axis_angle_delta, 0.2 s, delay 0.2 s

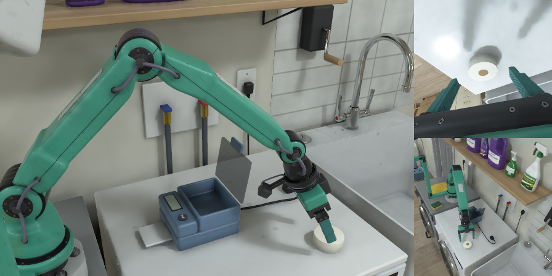R 581 -158 919, 40 -11 -91, 26 96 0, 95. Camera 56 -704 1498, 37 81 -46, 91 -41 -1

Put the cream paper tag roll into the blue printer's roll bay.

position: 2.3 -0.9 -4.4; rotation: -0.13 -0.76 -0.63 0.1; gripper: 9.0
